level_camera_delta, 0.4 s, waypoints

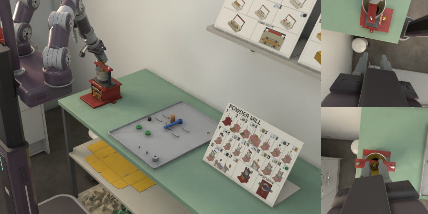R -313 1198 2457, 30 89 36, 81 -4 -58, 25. L -453 1133 2577, 13 98 -16, -77 0 -63, 40. Base. Camera 2276, 0 52 85, 100 0 0

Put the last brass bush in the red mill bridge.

R500503500500500500491 L500500500 B500500500
